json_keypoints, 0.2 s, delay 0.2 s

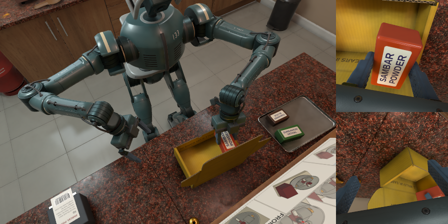R 444 -230 161, 30 40 -87, -79 62 1, 110. L 543 74 124, 26 -5 -96, 16 99 -1, 54. Base. Camera 778 -242 849, -52 19 -84, 41 91 -5
{"right": {"points": [407.9, -277.3, 265.2, 495.5, -269.7, 160.9, 393.4, -189.8, 161.6]}, "left": {"points": [511.3, 79.8, 239.3, 548.7, 110.3, 123.4, 536.9, 37.2, 124.0]}, "base": [0.0, 0.0, 0.000]}

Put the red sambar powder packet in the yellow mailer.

{"right": {"points": [407.8, -277.6, 265.0, 495.5, -269.9, 160.8, 393.1, -189.9, 161.5]}, "left": {"points": [517.7, -27.0, 236.7, 552.0, 4.9, 120.9, 549.0, -64.3, 121.7]}, "base": [0.0, -0.1, 0.000]}
